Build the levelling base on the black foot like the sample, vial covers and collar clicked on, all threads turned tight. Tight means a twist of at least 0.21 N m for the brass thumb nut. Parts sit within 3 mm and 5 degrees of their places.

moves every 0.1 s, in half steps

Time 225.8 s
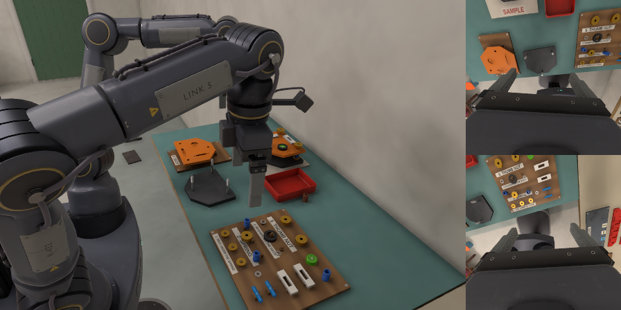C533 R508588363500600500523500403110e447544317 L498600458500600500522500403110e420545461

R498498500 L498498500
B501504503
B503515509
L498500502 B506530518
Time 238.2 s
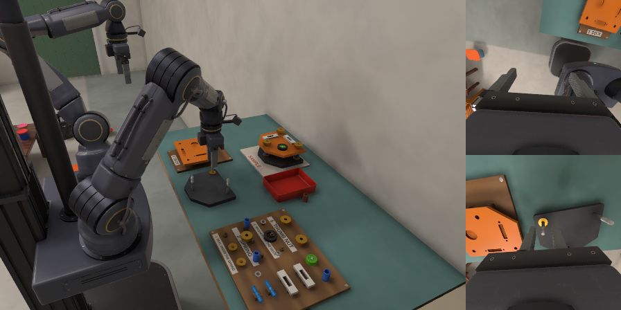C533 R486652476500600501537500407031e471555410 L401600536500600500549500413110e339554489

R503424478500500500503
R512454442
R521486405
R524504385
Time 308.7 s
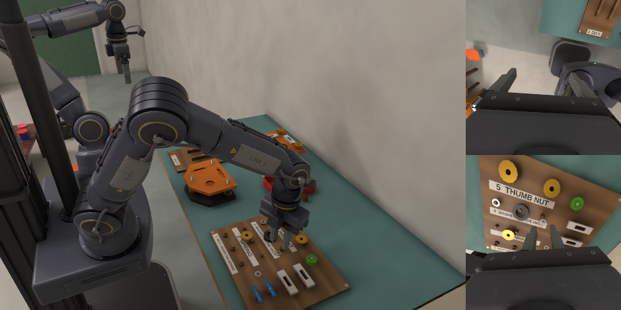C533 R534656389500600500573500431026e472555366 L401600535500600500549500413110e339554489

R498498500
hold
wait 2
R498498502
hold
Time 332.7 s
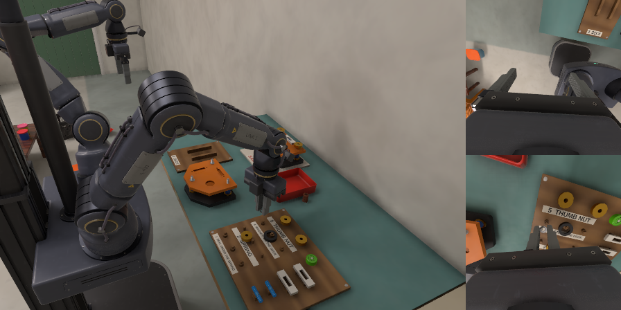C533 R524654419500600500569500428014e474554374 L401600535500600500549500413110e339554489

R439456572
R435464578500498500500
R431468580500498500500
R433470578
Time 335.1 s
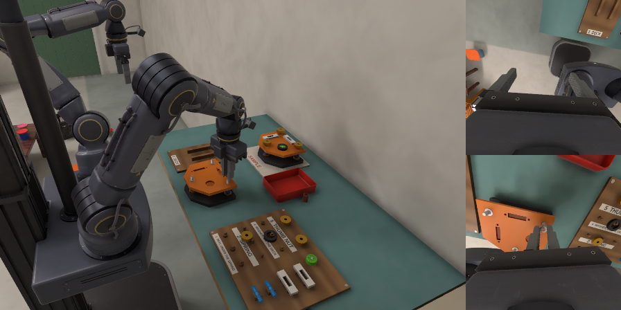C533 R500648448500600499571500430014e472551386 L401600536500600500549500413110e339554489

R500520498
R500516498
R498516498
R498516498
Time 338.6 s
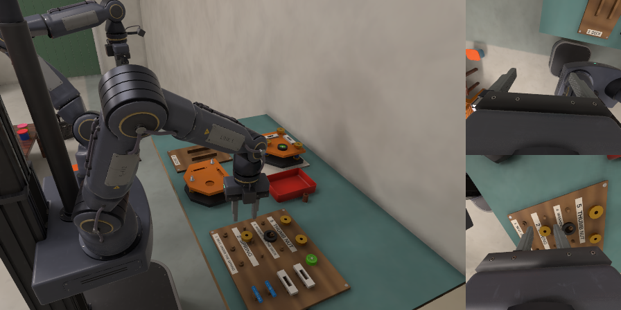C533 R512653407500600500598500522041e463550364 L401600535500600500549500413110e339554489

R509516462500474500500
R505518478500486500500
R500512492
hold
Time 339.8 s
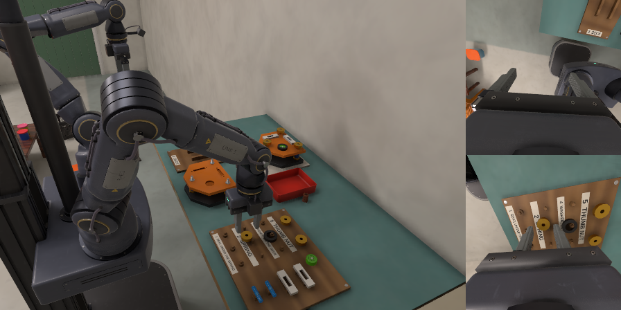C533 R513656401500600500594500534041e464551362 L401600535500600500549500413110e339554489

R500500500
R500502500
R500510498500498498500
R498520498
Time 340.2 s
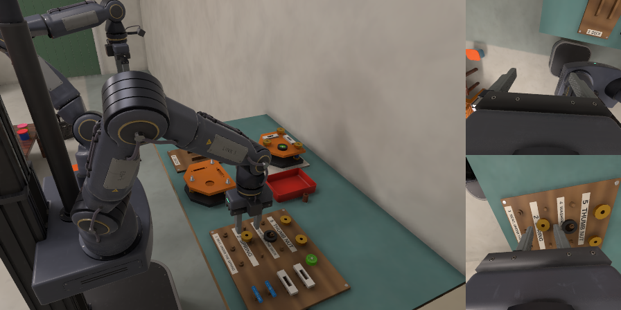C533 R513657401500600500594500535041e464552362 L401600535500600500549500413110e339554489

R498532498500498500500
R500538498
R500534498
R500522498
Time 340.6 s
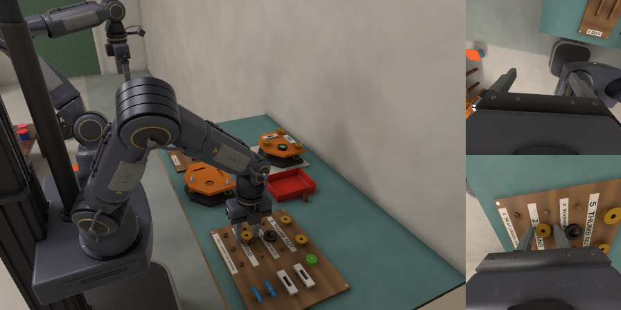C533 R514664401500600500594500535041e468554363 L401600535500600500549500413110e339554489

R498510500
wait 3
R500498500500500500479
hold
hold
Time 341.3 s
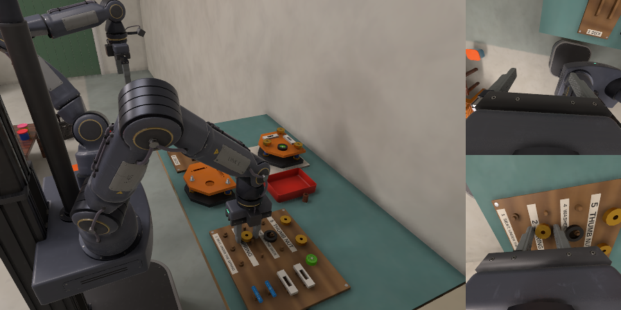C533 R514665401500600500594500535041e469554363 L401600535500600500549500413110e339554489

hold
hold
hold
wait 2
R498490500
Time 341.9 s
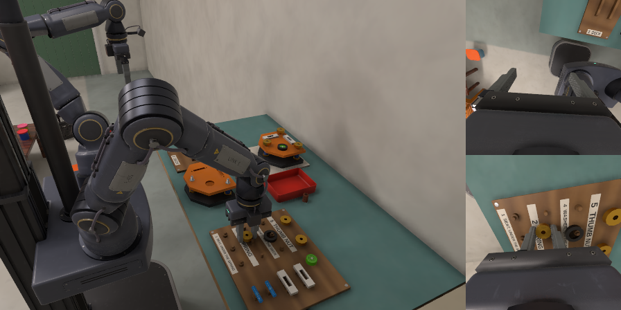C533 R514665401500600500594500535030e469554363 L401600535500600500549500413110e339554489

R498476500
R498456502
R496440510500496500500
R487436534500486500500
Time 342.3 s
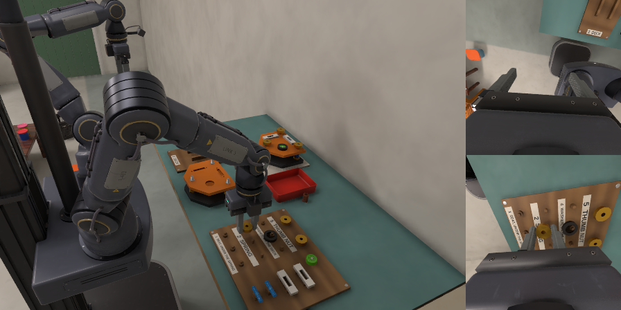C533 R513656403500600500593500537030e464552363 L401600535500600500549500413110e339554489

R476444559500476500500
R469458581500468500500
R467468591500464500500
R465476593500464500500
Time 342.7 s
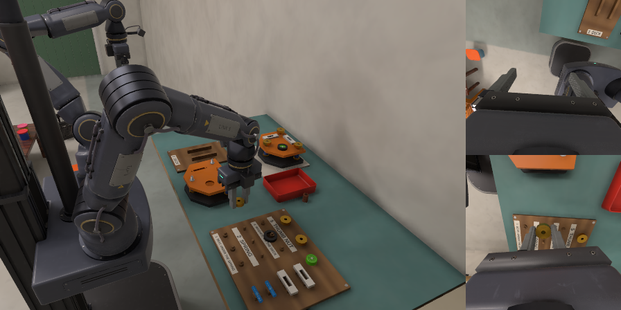C533 R507647419500600499582500557030e464550366 L401600536500600500549500413110e339554489

R465478591502464500500
R465478593502462500500
R465480593500462500500
R465480591500464500500
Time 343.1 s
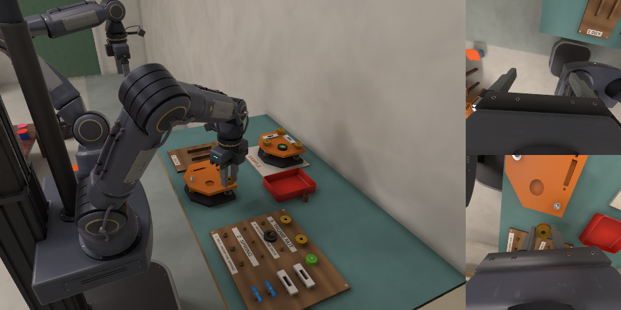C533 R500643438500600499564500577030e469552372 L401600536500600500549500413110e339554489

R465482591500464500500
R465482593502464500500
R465484593502464500500
R465484589500464500500e536522561
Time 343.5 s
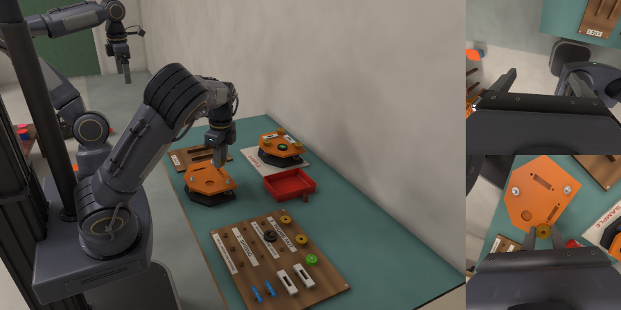C533 R493640457500600500542500591030e476555384 L401600536500600500549500413110e339554489

R465484589500464500500
R467484585500466500500
R469488577502470500500
R480498549502480500500
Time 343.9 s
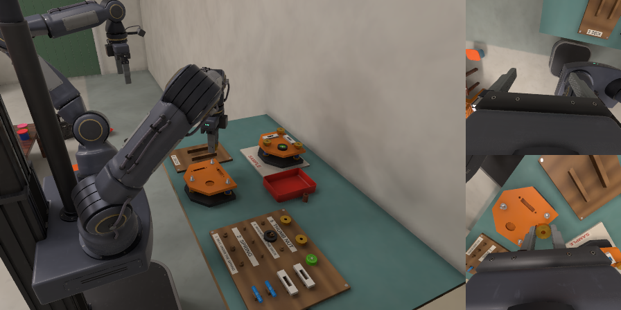C533 R487638474500600500521500598030e482559397 L401600536500600500549500413110e339554489

R489508524502490500500
R496508508500496500500
hold
hold
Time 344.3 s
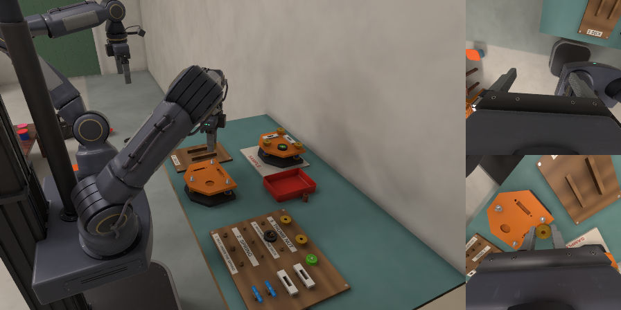C533 R486639476500600500518500598030e483561401 L401600536500600500549500413110e339554489

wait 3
R500498496
R500498494
hold
R498498498
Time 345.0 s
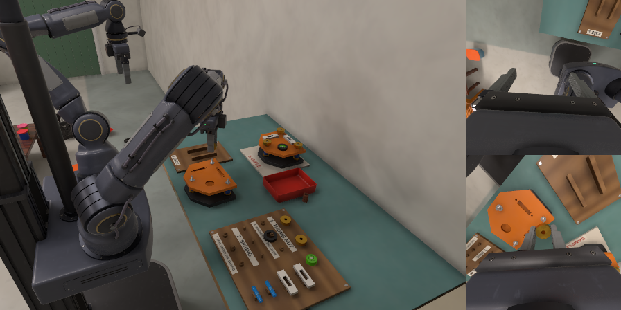C533 R486639476500600500518500598030e483560400 L401600536500600500549500413110e339554489

hold
R498500498
R498508498
R498520498
R498532498
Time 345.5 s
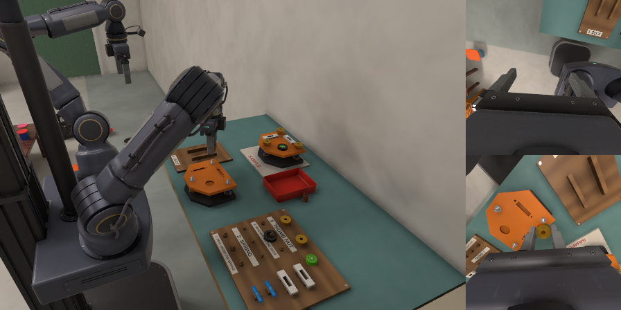C533 R486642476500600500518500598030e483561401 L401600536500600500549500413110e339554489

R498540498
R498536498
R500526498502500500500
R500518498
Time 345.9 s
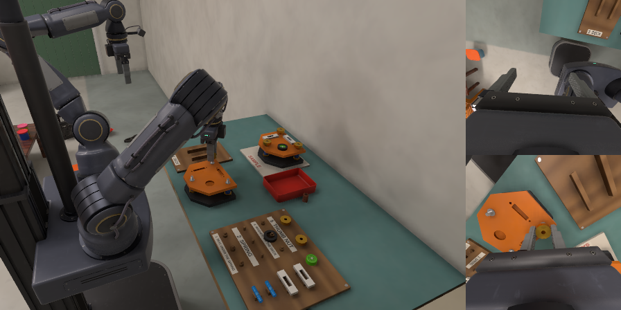C533 R486649476500600500518500598030e485563402 L401600536500600500549500413110e339554489

R498514498
R498512498
R498508498
R498504498
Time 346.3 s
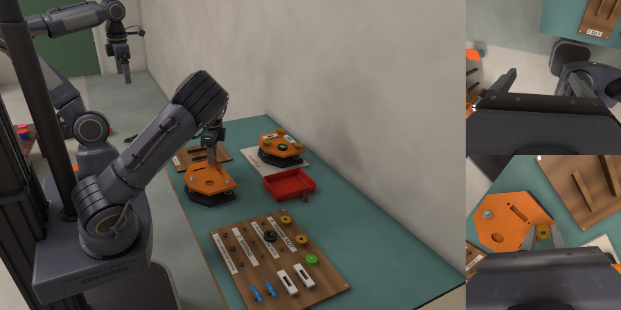C533 R486651476500600500518500598030e485564403 L401600536500600500549500413110e339554489

hold
hold
R498502498500542500500
R498502498500586500500
R498502498500610500500
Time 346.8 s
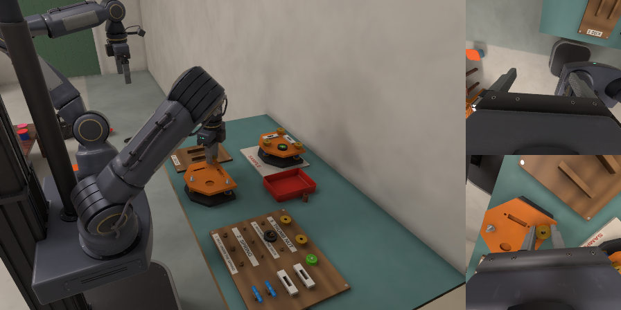C533 R486651476500600500553500585029e483562404 L401600536500600500549500413110e339554489

R498502498500612500500
R498502498500608500500
R498502498500610500500
R498502498500608500500
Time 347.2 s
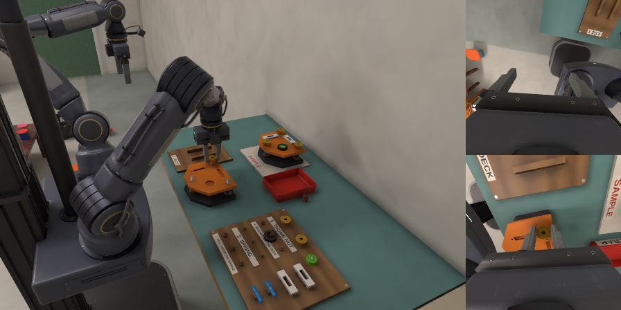C533 R486651476500600500597500525029e478558406 L401600536500600500549500413110e339554489

R498502498500610500500
R498502498500612500500e478490511
R498502498500610500500
R498502498500612500500
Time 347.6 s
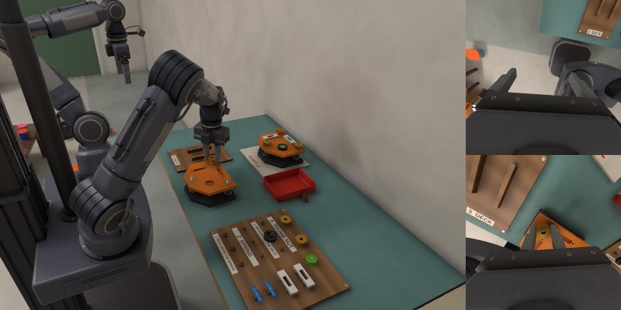C533 R486651476500600500587500450029e473555408 L401600536500600500549500413110e339554489

R498502498500610500500
R498502498500608500500
R498502498500610500500
R498502498500610500500
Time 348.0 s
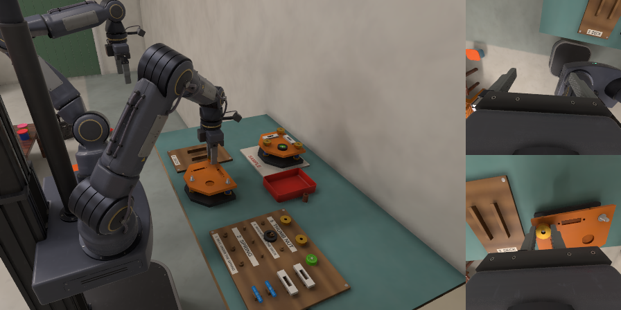C533 R486651476500600500528500404029e467553411 L401600536500600500549500413110e339554489

R498500498500610500500
R498500498500610500500
R498500498500610500500
R498500498500610500500
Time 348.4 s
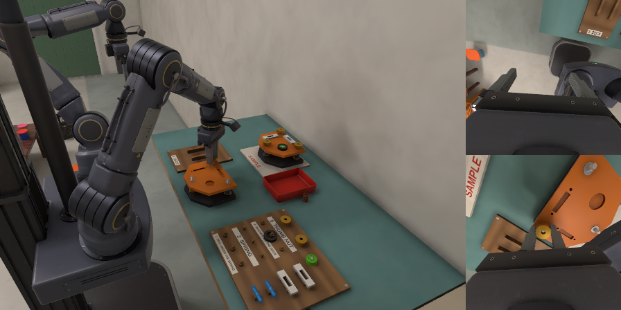C533 R486651476500600500452500412029e461551415 L401600536500600500549500413110e339554489

R498500498500608500500
R498500498500608500500
R498500498500602500510
R498500498500566500508
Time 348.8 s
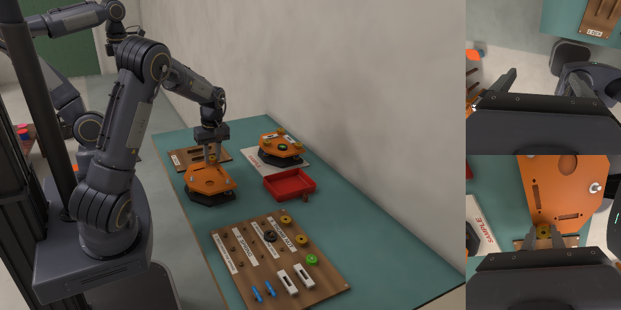C533 R486651476500600500406500466029e454550418 L401600536500600500549500413110e339554489

R498500498500526500500
hold
hold
hold
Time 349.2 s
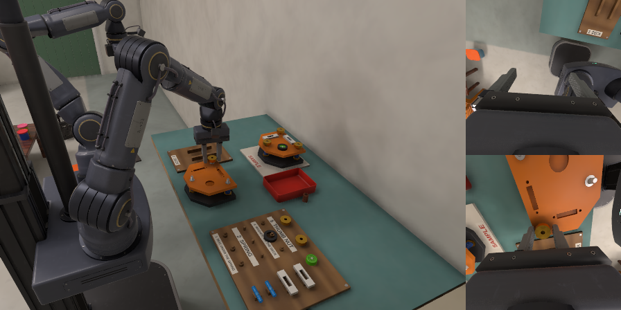C533 R486651476500600500404500471037e453550419 L401600536500600500549500413110e339554489

R500500498500492500500
R500500498500456500500
R500498498502416500500
R500498498502394500500
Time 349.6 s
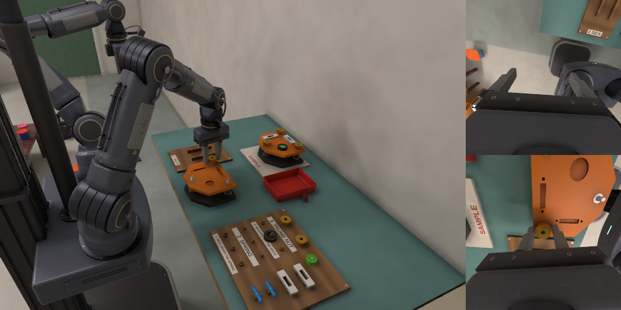C533 R486651476500600500423500437037e456550418 L401600536500600500549500413110e339554489

R500498498500390500500e537506479
R500500498500388500500
R500498498500390500500
R498500498500388500500
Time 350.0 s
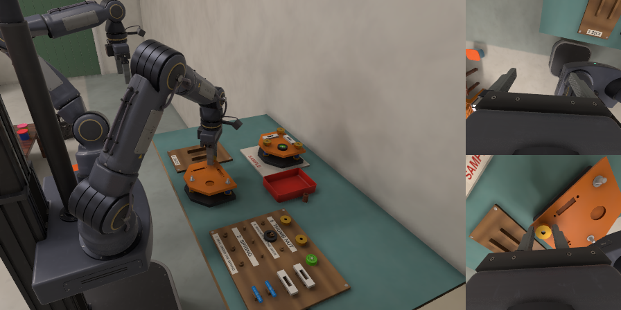C533 R486651476500600500491500400037e463551414 L401600536500600500549500413110e339554489

R498498498500390500500
R500500498500392500500
R500498498500388500500
R498500498500390500500
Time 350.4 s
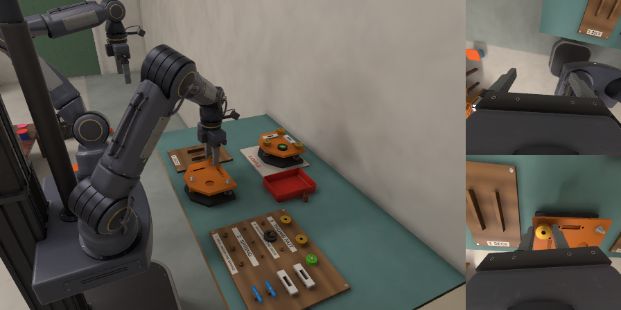C533 R486651476500600500563500422037e469553411 L401600536500600500549500413110e339554489

R498500498500390500500
R498500498500388500500
R500498498500390500500
R500498498500388500500
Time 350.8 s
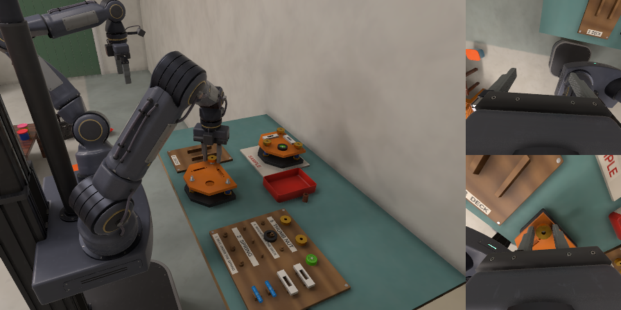C533 R486651476500600500600500490037e474556408 L401600536500600500549500413110e339554489

R500498498500390500500
R498500498500390500500e533520485
R498500498500390500500
R498500498500388500500
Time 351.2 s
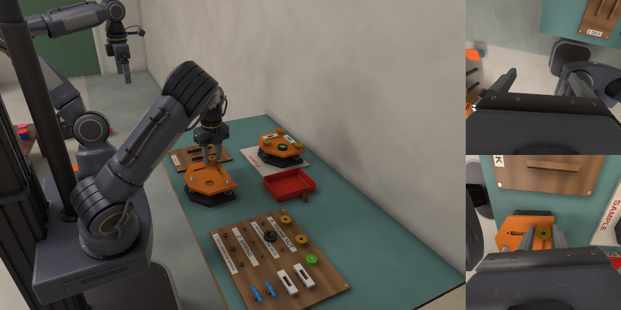C533 R486652476500600500578500563037e480560405 L401600536500600500549500413110e339554489

R500498498500390500500
R500498498500386500500
R500500498500388500500
R498500498500388500500
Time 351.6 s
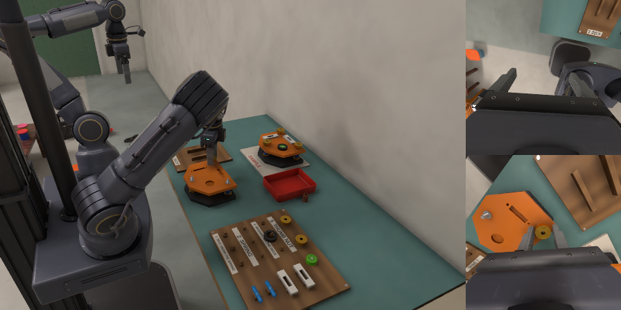C533 R486652476500600500510500600037e486564403 L401600536500600500549500413110e339554489

R498498498500390500500
R498498498500390500500
R500498498500390500500e528530491
R498500498500388500500
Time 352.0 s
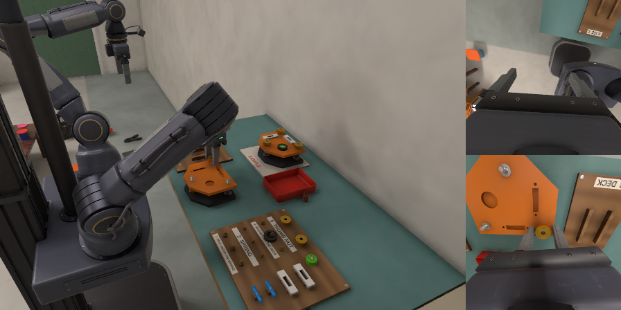C533 R486651476500600500437500577037e491569402 L401600536500600500549500413110e339554489

R500500498500398500500
R498500498500432500500
hold
hold
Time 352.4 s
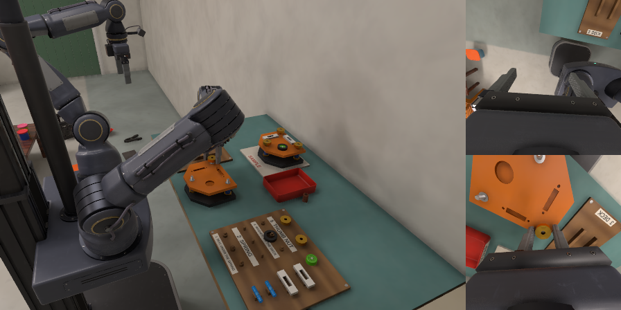C533 R486651476500600500412500547037e494573401 L401600536500600500549500413110e339554489

R498498498500500500489
hold
hold
hold
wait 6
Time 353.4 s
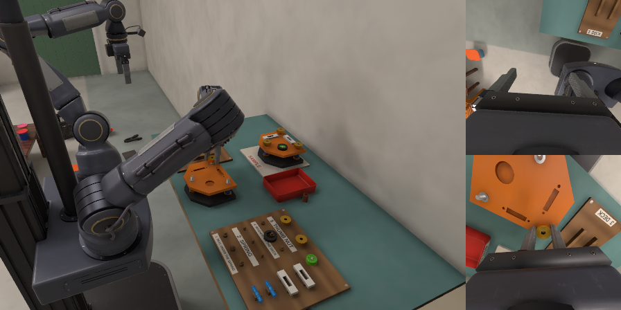C533 R486651476500600500412500547029e494573401 L401600536500600500549500413110e339554489

hold
R498500498500500500496
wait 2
R498500498502544500500
R498500498502586500500
R498500498500610500500
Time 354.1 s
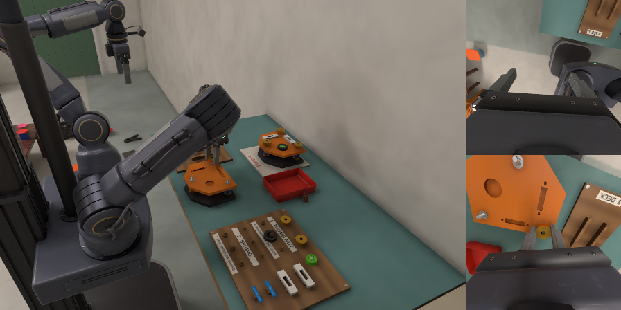C533 R486651476500600500429500570029e492570401 L401600536500600500549500413110e339554489

R498500498500612500500
R498498498500612500500e478478507
R498498498500612500500
R498498498500612500500
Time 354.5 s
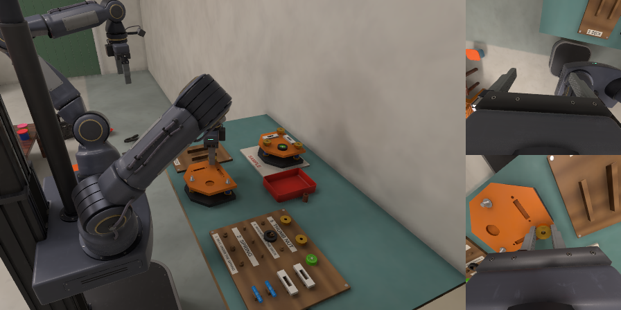C533 R486651476500600500508500600029e487565402 L401600536500600500549500413110e339554489

R498498498500612500500
R498498498500612500500
R498498498500612500500
R498498498500612500500
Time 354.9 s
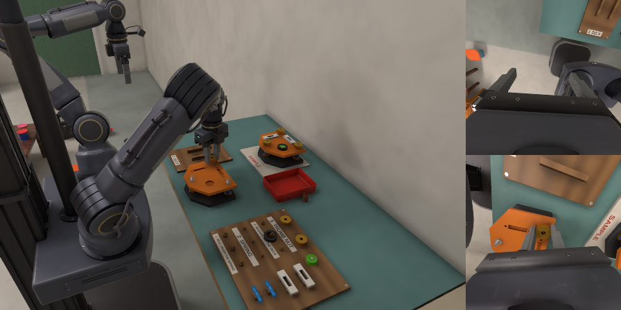C533 R486652476500600500577500564029e481561405 L401600536500600500549500413110e339554489

R498498498500612500500
R498498498500610500500
R498498498500610500500
R498498498500610500500
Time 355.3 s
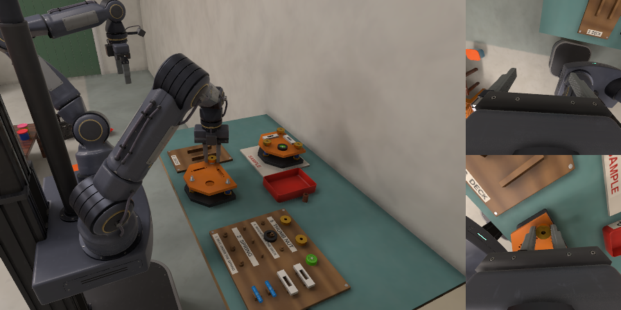C533 R486652476500600500600500491029e476557407 L401600536500600500549500413110e339554489

R498498498500612500500e478486511
R498498498500612500500
R498498498500612500500
R498498498500612500500
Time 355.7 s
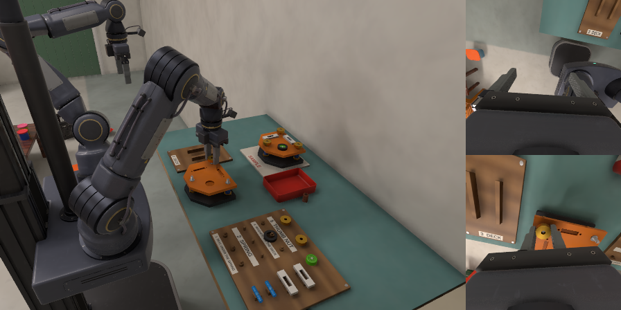C533 R486652476500600500564500423029e470554410 L401600536500600500549500413110e339554489

R498498498500610500500
R498498498500612500500
R498498498500610500500
R498498498500612500500
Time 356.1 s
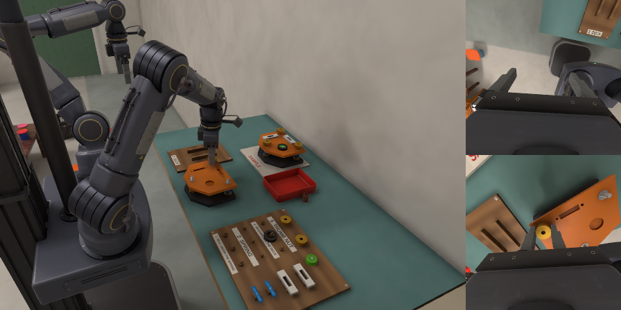C533 R486652476500600500490500400029e464551413 L401600536500600500549500413110e339554489

R498498498500610500500
R498498498500610500500
R498498498500612500500
R498498498500610500500
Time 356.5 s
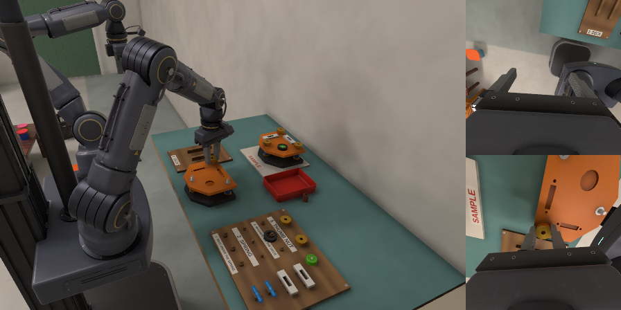C533 R486652476500600500424500436029e458550417 L401600536500600500549500413110e339554489

R498496498500604500510e475496515
R498496498500568500508
R498496498500528500500
hold
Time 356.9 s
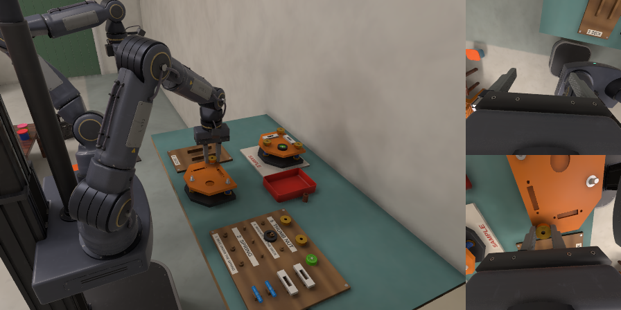C533 R486652476500600500404500471029e454549419 L401600536500600500549500413110e339554489

hold
hold
hold
R500500498
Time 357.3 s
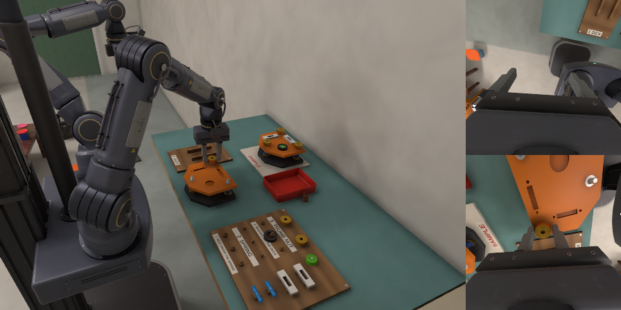C533 R486651476500600500404500471037e454549419 L401600536500600500549500413110e339554489

R500500498500492500500
R500500498500456500500
R500498498500416500500
R500498498500394500500
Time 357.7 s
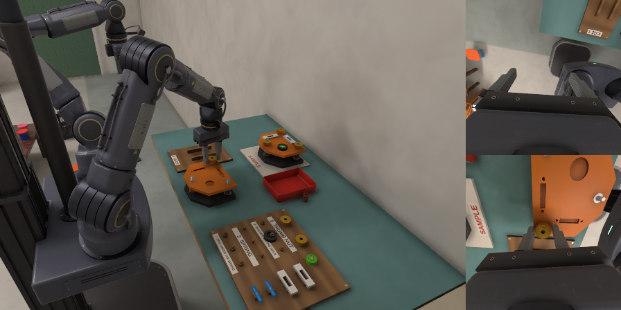C533 R486651476500600500423500436037e457550418 L401600536500600500549500413110e339554489

R500498498500390500500
R500500498500390500500
R500500496500388500500
R498500496500390500500
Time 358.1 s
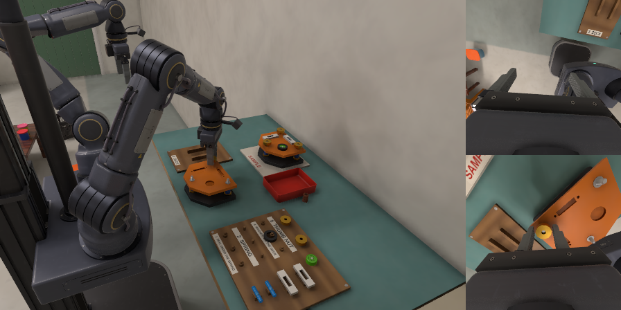C533 R486651476500600500490500400037e463551414 L401600536500600500549500413110e339554489

R498498498500390500500
R498498498500388500500
R500498498500390502500
R500500498500388502500
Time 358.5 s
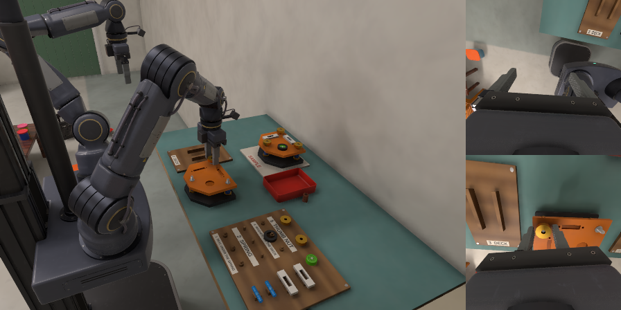C533 R486651476500600500564500423037e469553411 L401600536500600500549500413110e339554489

R500500498500392500500
R498500498500390500500
R498498498500388500500e533518483
R498498498500390500500
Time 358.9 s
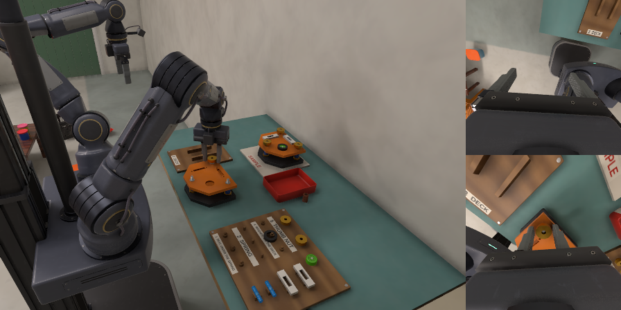C533 R486651476500600500600500490037e475556408 L401600536500600500549500413110e339554489

R500498498502390500500
R498500498500390500500
R498500498500390500500
R498500498500390500500
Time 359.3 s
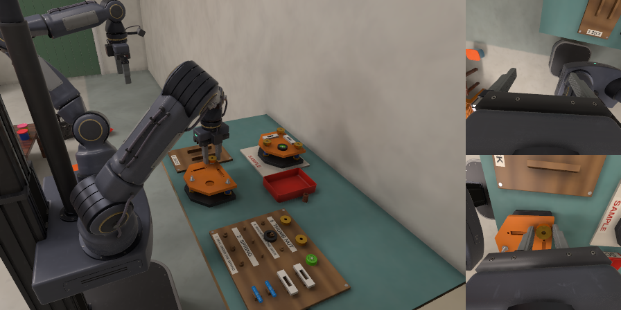C533 R486651476500600500577500563037e480560405 L401600536500600500549500413110e339554489

R500498498500390500500
R500498498500388500500
R500500498500390500500
R500500498502390500500
